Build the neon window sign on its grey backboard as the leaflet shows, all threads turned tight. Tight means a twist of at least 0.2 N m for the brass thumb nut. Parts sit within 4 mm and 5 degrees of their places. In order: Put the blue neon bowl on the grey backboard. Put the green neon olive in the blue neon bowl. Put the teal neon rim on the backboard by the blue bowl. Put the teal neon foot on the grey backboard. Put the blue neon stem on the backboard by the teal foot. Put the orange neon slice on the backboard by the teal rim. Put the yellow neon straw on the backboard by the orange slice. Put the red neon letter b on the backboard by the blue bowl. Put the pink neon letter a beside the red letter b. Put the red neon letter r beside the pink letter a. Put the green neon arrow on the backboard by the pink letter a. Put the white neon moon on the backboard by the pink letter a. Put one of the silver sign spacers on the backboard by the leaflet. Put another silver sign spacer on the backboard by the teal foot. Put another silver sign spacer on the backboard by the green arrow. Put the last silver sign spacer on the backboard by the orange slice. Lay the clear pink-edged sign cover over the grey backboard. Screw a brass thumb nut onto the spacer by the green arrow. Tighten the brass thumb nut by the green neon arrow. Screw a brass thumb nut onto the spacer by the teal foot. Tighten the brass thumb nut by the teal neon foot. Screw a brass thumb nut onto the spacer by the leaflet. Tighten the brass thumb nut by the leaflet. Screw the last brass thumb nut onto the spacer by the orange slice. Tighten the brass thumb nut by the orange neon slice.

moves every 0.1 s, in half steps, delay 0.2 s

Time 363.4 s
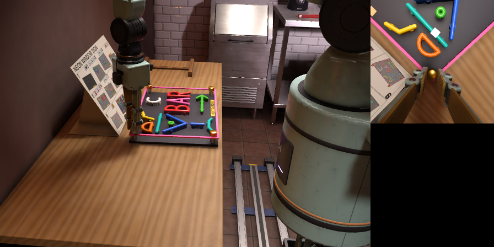C528 R457657532499600500543500410025e475456519

R500500500500586503500
R500500500500584500510
R500500500501562498500
R500500500500528500500
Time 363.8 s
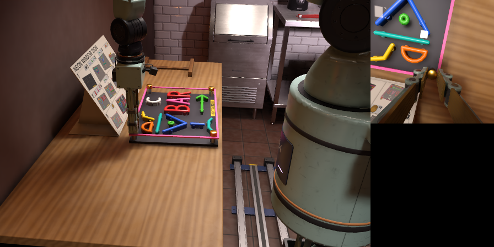C528 R457657532499600500484500401025e475456519

R500500500500506500500
hold
R500500500
hold
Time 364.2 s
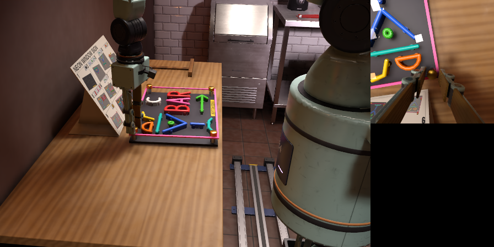C528 R457657532500600500464500407035e475456519

hold
R500500500500494500500
R500500500500466500500
R500500500500436500500
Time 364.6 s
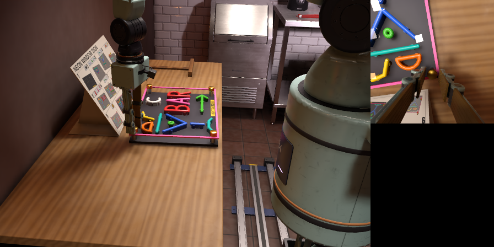C528 R457657532500600500464500407035e475456519

R500500500500420500500
R500500500500418500500
R500500500500418500500
R500500500500418500500
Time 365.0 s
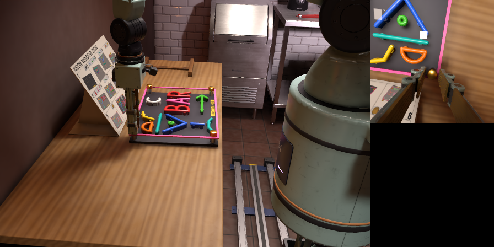C528 R457657532500600500511500401035e475456519

R500500500500418500500
R500500500500420500500
R500500500500420500500
R500500500501418498500
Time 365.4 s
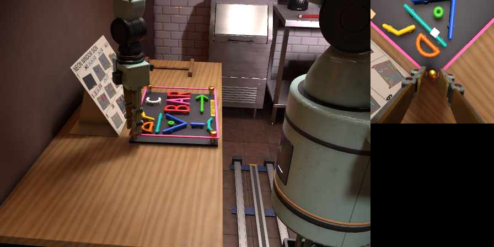C528 R457657532500600500560500420035e475456519

R500500500501418498500
R500500500500418500500
R502500501500420500500
R500500500500416500500
